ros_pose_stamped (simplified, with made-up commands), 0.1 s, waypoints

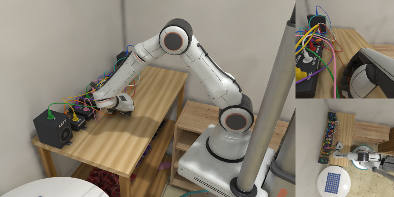R 659 26 840, 44 -12 -89, -21 -98 2, 0, tips 24 54 155, 26 80 156, 9 62 105, -14 57 94, -30 56 84. Base. Camera -112 773 1620, 50 -67 -55, -80 -60 1
pose: {position: {x: 0.6593, y: 0.0259, z: 0.8396}, orientation: {x: 0.966, y: -0.102, z: 0.234, w: 0.037}}
gripper: {position: 0.0000}
thumb: {thumb_x: 0.0244, thumb_y: 0.0536, thumb_z: 0.1547}
index: {index_x: 0.0259, index_y: 0.0798, index_z: 0.1565}
middle: {middle_x: 0.0092, middle_y: 0.0624, middle_z: 0.1050}
ring: {ring_x: -0.0140, ring_y: 0.0573, ring_z: 0.0940}
little: {little_x: -0.0303, little_y: 0.0557, little_z: 0.0844}
base: {forward: 0.0000, left: 0.0000, turn_left: 0.000}

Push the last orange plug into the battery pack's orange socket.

pose: {position: {x: 0.6424, y: 0.0366, z: 0.8393}, orientation: {x: 0.967, y: -0.105, z: 0.230, w: 0.031}}
thumb: {thumb_x: 0.0246, thumb_y: 0.0531, thumb_z: 0.1548}
index: {index_x: 0.0255, index_y: 0.0800, index_z: 0.1565}
middle: {middle_x: 0.0090, middle_y: 0.0616, middle_z: 0.1042}
ring: {ring_x: -0.0140, ring_y: 0.0569, ring_z: 0.0944}
little: {little_x: -0.0302, little_y: 0.0560, little_z: 0.0838}
base: {forward: 0.0003, left: -0.0004, turn_left: 0.000}
